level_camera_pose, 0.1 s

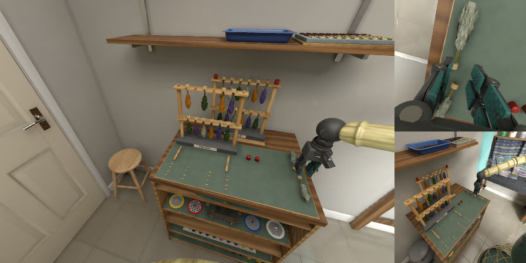R 484 554 452, 2 100 5, -96 0 27, 32. Camera 648, 0 60 80, 100 0 0
R621639363502600505404500527032

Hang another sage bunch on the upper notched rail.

R624641361500600500404500526032
